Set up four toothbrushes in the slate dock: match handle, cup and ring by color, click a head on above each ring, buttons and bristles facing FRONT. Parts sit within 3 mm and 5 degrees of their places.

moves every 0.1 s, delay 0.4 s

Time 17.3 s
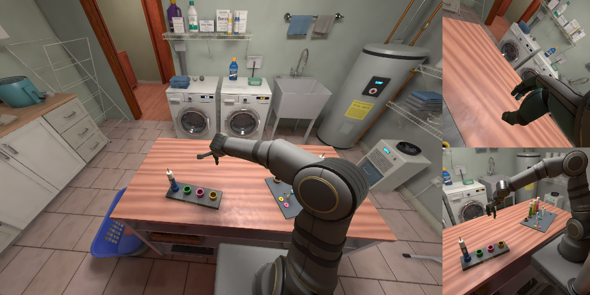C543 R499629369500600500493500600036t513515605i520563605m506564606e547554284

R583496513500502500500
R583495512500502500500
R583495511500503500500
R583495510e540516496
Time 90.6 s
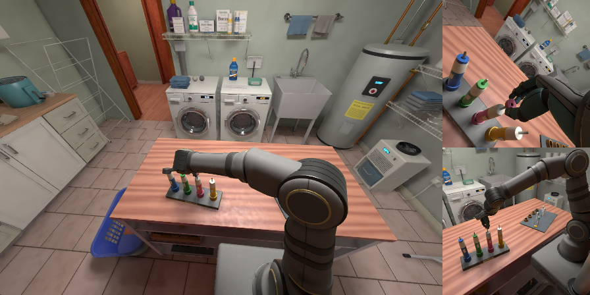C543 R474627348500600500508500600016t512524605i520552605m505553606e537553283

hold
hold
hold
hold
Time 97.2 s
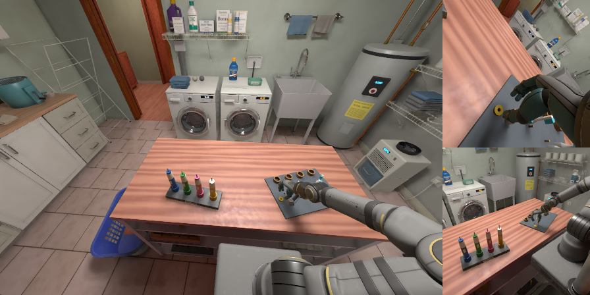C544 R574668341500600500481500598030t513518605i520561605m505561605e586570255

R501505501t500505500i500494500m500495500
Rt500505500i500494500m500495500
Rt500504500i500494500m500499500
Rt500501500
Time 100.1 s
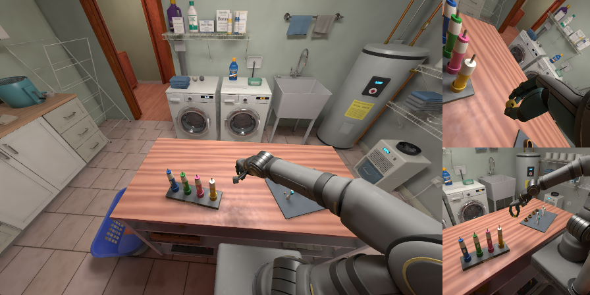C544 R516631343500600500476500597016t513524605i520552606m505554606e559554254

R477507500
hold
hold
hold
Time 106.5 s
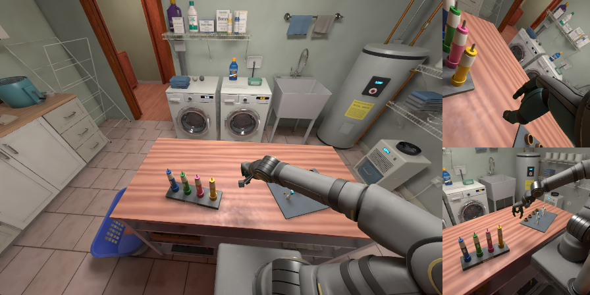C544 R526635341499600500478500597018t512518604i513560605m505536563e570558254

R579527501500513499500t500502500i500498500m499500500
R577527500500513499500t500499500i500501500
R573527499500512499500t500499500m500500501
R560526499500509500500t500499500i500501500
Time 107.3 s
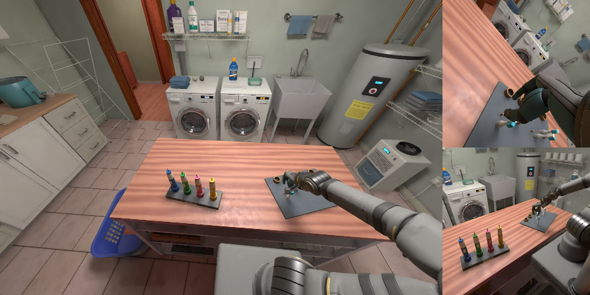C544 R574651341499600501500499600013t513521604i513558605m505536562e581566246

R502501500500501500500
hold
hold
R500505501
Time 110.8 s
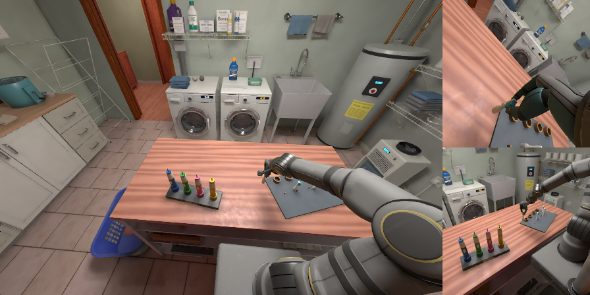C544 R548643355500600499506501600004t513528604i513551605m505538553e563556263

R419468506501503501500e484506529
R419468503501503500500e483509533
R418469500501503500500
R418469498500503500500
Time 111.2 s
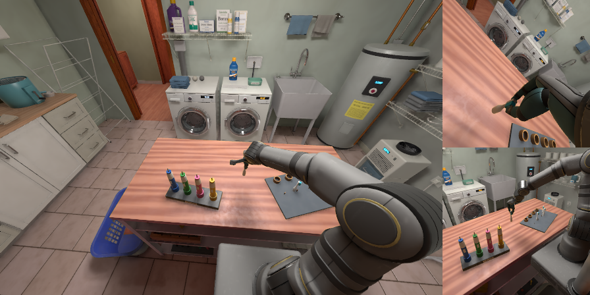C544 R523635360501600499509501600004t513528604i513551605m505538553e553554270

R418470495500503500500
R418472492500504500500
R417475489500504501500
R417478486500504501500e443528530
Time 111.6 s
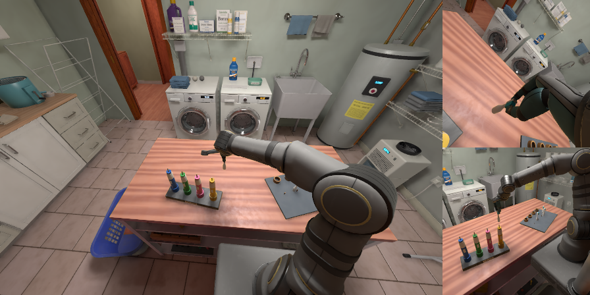C544 R499625362500600500512500599004t513528604i513551605m505538553e548556279

R417481483500504500500e435533524
R419486481500504500500
R423491480500505500500
R437499482
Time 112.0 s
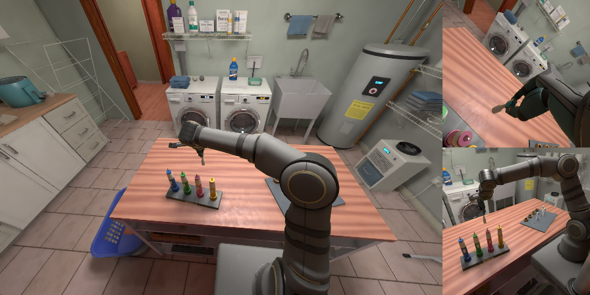C544 R474616361500600499516500599004t513528604i513551605m505538553e537562291

R454505485501503500500
R473505490
hold
hold
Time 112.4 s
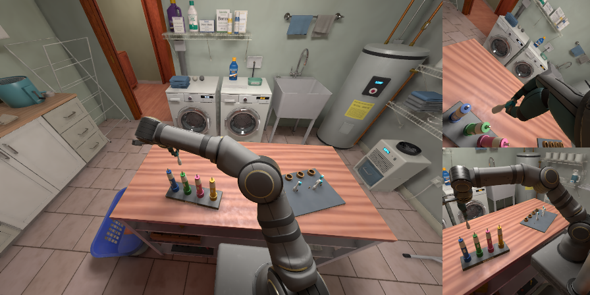C543 R452608358500600499521501598004t513528604i513551605m505538553e520569299

R499500499
hold
R501500500
hold
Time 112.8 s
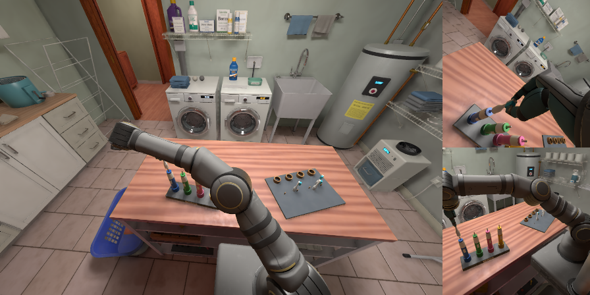C543 R440609355501600500524500597004t513528604i513551605m505538553e507576297

R502501501
R503502502500500501500
R504504503
R504505503
R504508503
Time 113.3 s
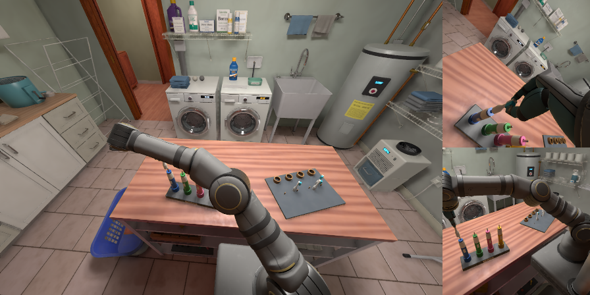C543 R440609354500600500524500597004t513528604i513551605m505538553e507576297

R504510503
R503513501
R501513500
hold
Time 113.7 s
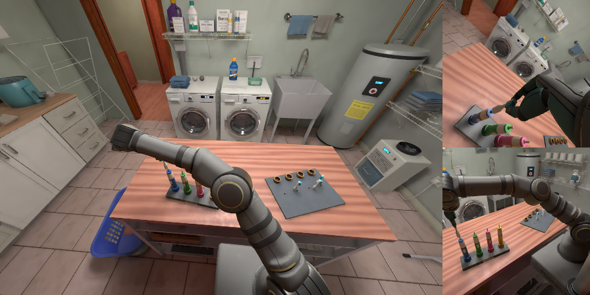C543 R440611355500600500524500597004t513528604i513551605m505538553e508576298

hold
hold
hold
R501504501
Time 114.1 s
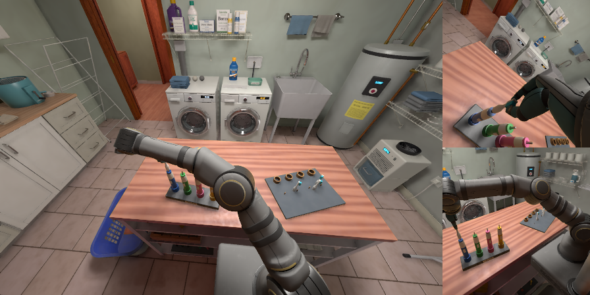C543 R441614355499600500524500597004t513528604i513551605m505538553e509576298

hold
hold
Rt501512496i502487495
Rt503520493i504480492
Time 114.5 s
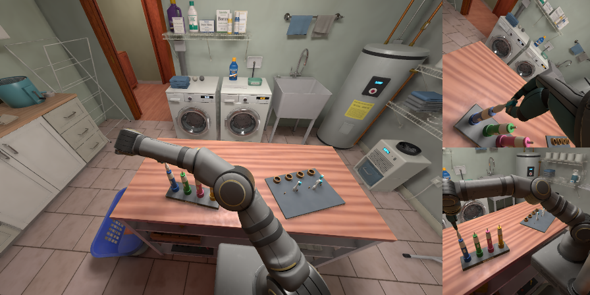C543 R440614356499600500524500597004t513528604i513550605m505538553e509576299

R501501500t503521492i504479491
R501502500
R501503500
hold
R501503500m500500499
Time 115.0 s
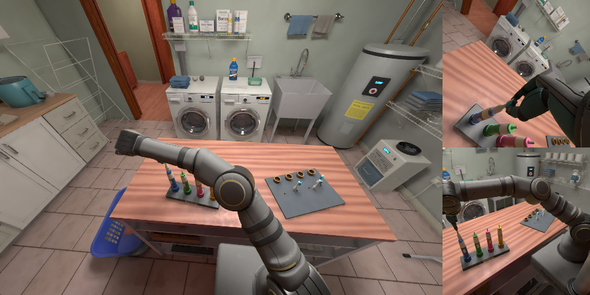C543 R440615355500600500524500597003t513528604i513550605m505538553e509576299

R501504500
hold
hold
R500503501
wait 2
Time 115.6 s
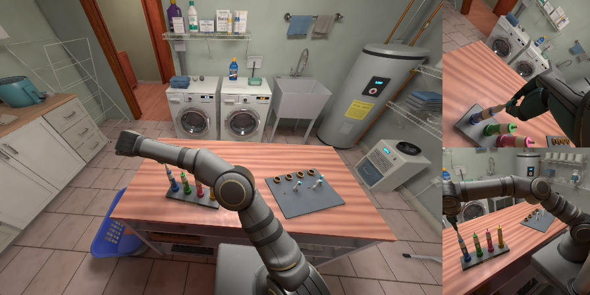C543 R440616355500600500524500597003t513528604i513549605m506538553e509576299

R501503501
hold
hold
R501500501
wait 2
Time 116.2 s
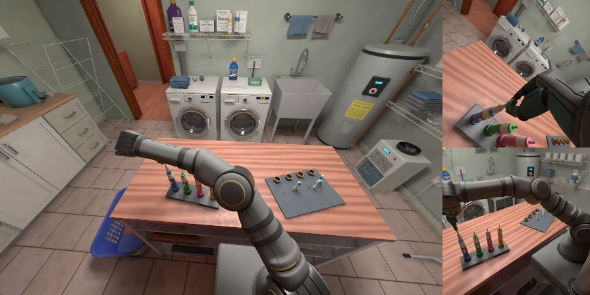C543 R440616355500600500524500597003t513528604i513549605m506537552e509576299

hold
R501499500
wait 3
Rt502520492i504481491
Rt501510497i502490497
Rt500499500i500500501
Ri500501500
Rt500498500i500501499
Rt500498500i500502499
Rt500498500i500502500
Ri500502500
Rm500500502
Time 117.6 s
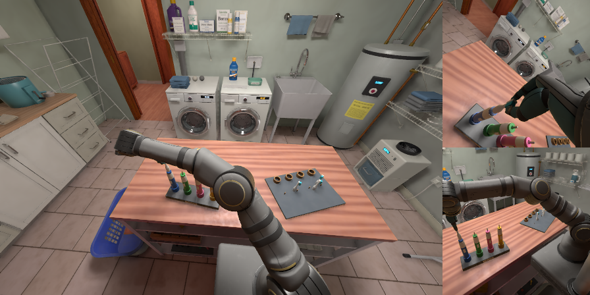C543 R440615355500600500524500597006t513526604i513551606m506537552e509576299

R501493500t500497500i499504500m500499506
R501482500m500499507
R501478500i500503500m500500506
Rm500500504
hold
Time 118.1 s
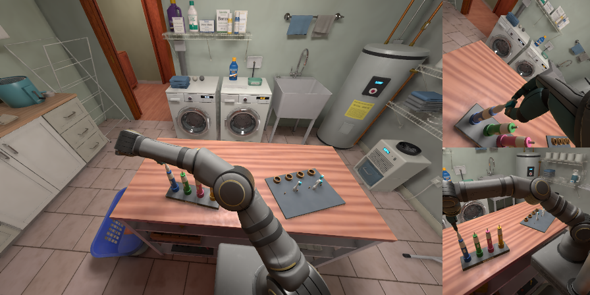C543 R440615355500600500524500597009t513524604i513554605m506537553e509576299

Rm500500502
hold
hold
hold
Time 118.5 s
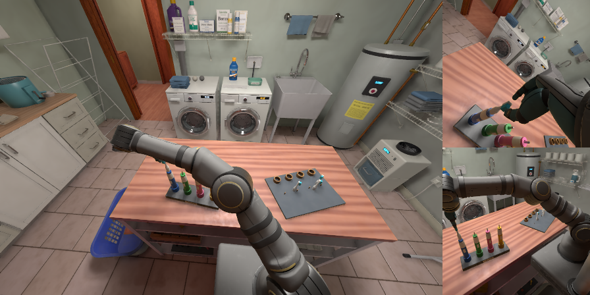C543 R440610355500600500524500597013t512522604i513558605m506536560e508576297

hold
R502499500
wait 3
R504491500
R510482501
R523473502
R537470503
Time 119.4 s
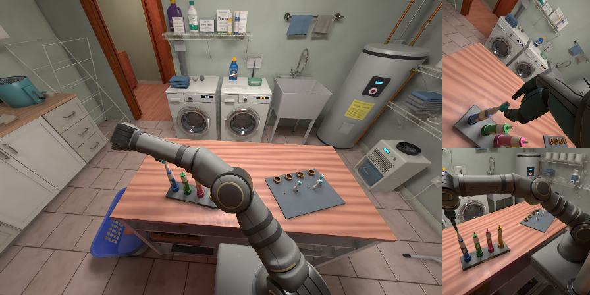C543 R440610355500600500524500597013t512522604i513558605m506536562e508575297

R546472505
R547479505
R539490505
R527500503e524488499
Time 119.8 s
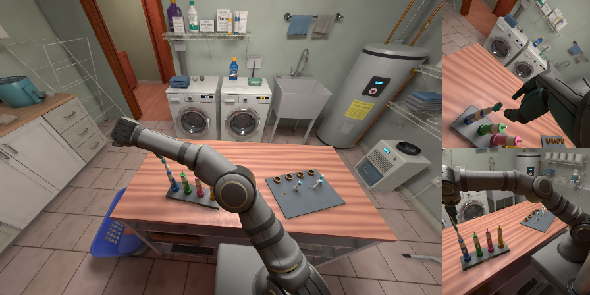C543 R444605355500600500524500597013t512522604i513558605m506536562e510574297

R516504502
hold
hold
hold
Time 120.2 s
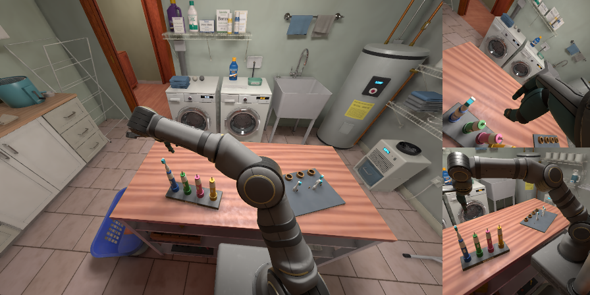C543 R457599357499600500524500597013t512522604i513558605m506536562e522565295

hold
R489502497500500499500
R475505494
R458510489
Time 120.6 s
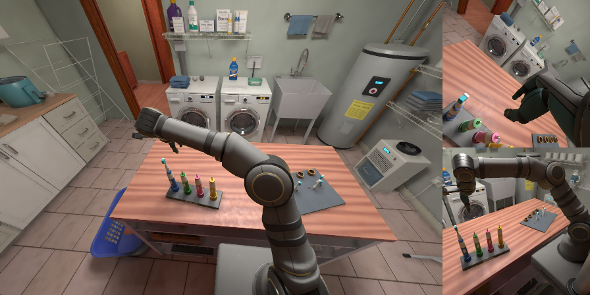C543 R459600357500600500524500597013t512522604i513558605m506536562e525563295

R449515486
R453519486
R464520488
R478515493
R490509496
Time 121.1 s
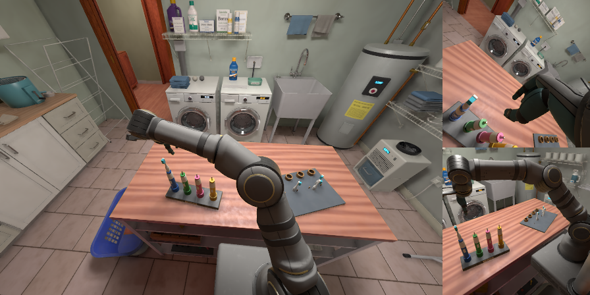C544 R450604353500600500523500597013t512522604i513558605m506536562e517570294

hold
hold
hold
hold
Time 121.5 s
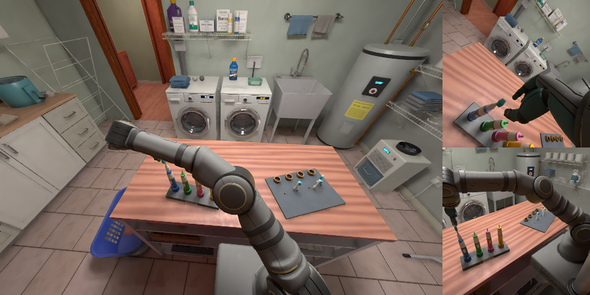C543 R441607352501600500524500597013t512522604i513558605m506536562e508574296

R501503501
R501506501500500501500
R501508501
R501509500
R501510500
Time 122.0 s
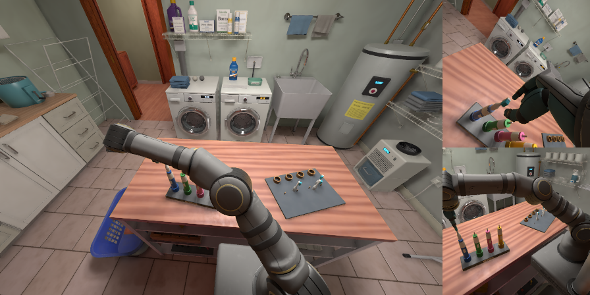C543 R439608352501600500524500597013t512522604i513558605m506536562e507574296

R501511500
R502512500
R501515500
R501515501
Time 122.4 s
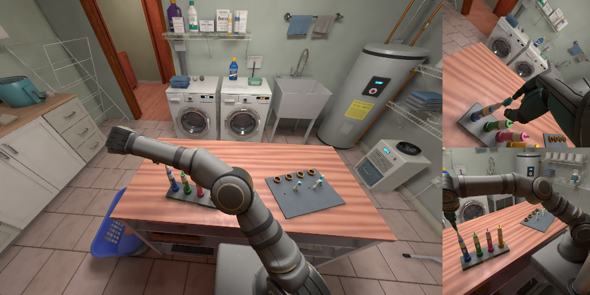C543 R439610352500600500524500597013t512522604i513558605m506536562e508574296

Ri498505502
Ri498508503
Ri498510504
Ri498512504
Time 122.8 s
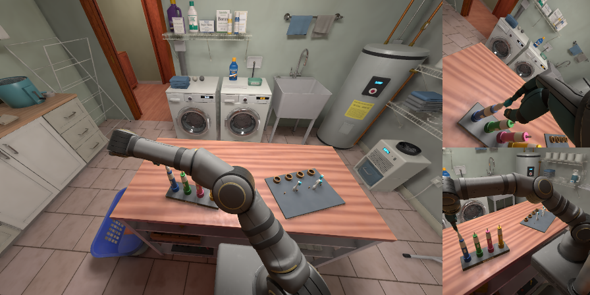C543 R437614350499600501522499598011t512522604i514554603m506536562e507576296

Ri498513504
Ri498514503
Ri498514503
Ri499510501
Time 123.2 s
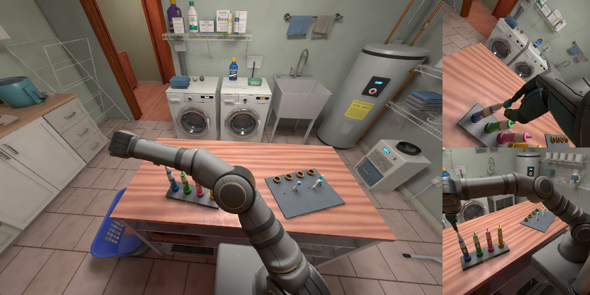C543 R437614350499600502522498597010t512521604i514551603m506536562e507576296

hold
hold
Ri500500501
Ri501497500
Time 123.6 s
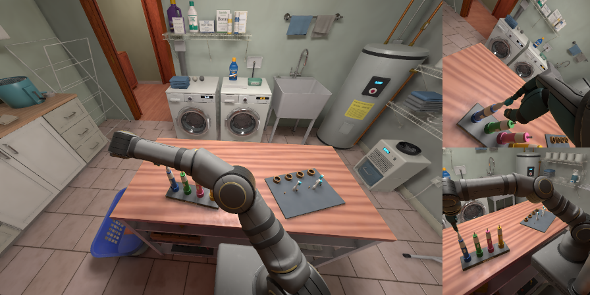C543 R437614350499600502522498597014t512521604i512560606m506536562e508576296

R501509501i501495500
R505500501498499500500i502494500
R511490500499497501500i502493500
R525486501499493501500i501494500e534478502
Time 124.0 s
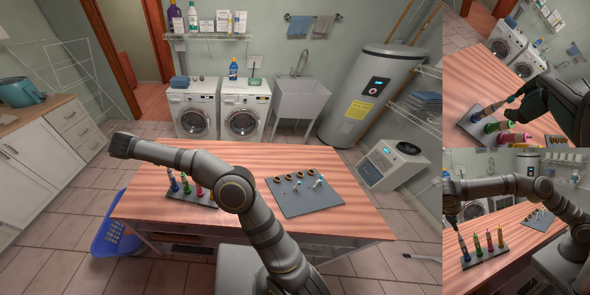C543 R437614350499600503522497597018t512521604i511567606m506536562e507576296

R542484501499488501500
R560489501499483500500i500499499
R572496501499479500500
R579503500499477500500e575459460
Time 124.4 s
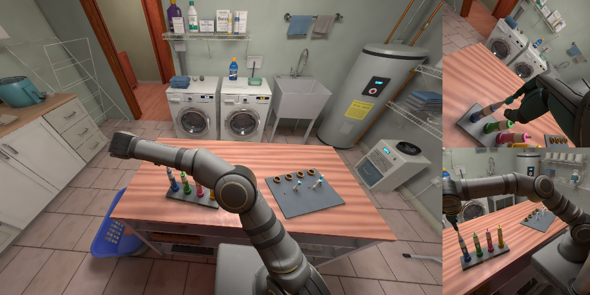C544 R437615350500600502523498597015t512521604i513560606m506536562e507576294

R581508500499477499500e564464446
R576512500499479499500
R568514501500482498500
R563516503499484499500
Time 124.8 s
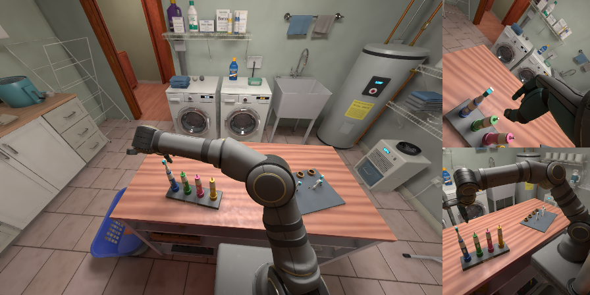C543 R455608352498600502508498600013t512521604i513557605m506536562e529561294

R567518504499483499500
R573518504499481499500
R579518503500480500500
R581518503501479500500
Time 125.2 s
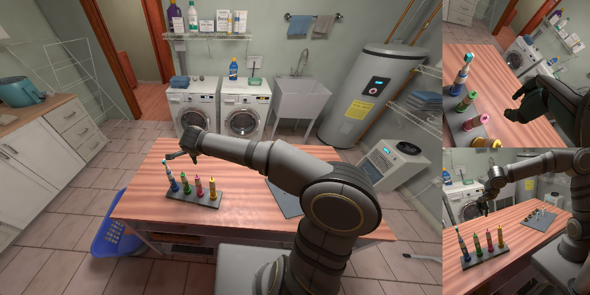C544 R474613349498600501483499599013t512521604i513557605m506536562e543554275

R581521503501479500500
R581523503500479500500
R580526503500480499500
R579527503500480499500
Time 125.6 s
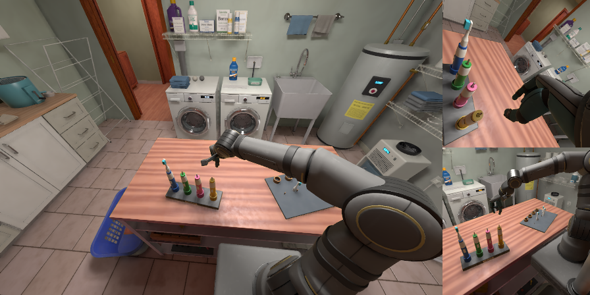C543 R498616353499600500465500594013t512521604i513557605m506536562e563553273

R579528503500480499500
R579528502500481499500e543561488
R579528502500481499500
R579528502500481499500
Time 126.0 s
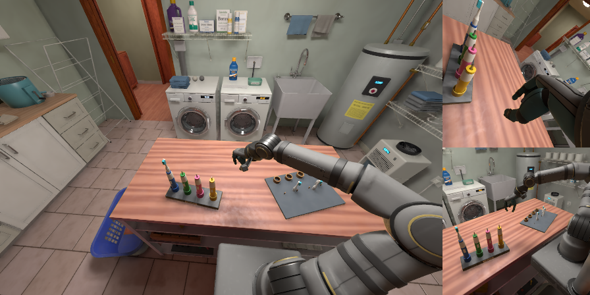C544 R519626351499600500445499584013t512521604i513557605m506536562e583570269

R578528503499482499500
R578528503499482499500
R579528502500483499500e509537503
R579528502500484499500e506534508
